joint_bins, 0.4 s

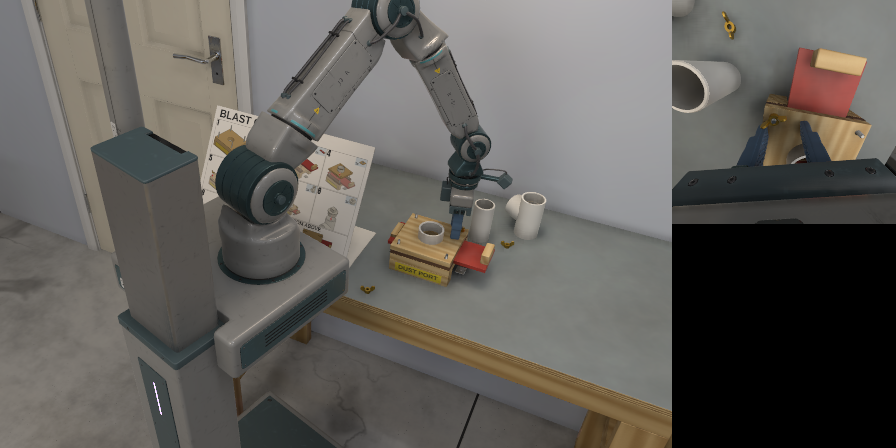R joints 5 44 -18 109 24 31 20, 513 -158 85, -1 0 -100, -86 -51 1, 40. Torso joints 597. Base. Camera -551 -699 944, 61 52 -59, 66 -75 2

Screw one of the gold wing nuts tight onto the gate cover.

128 133 127 118 127 134 130 94 128 128 128 128
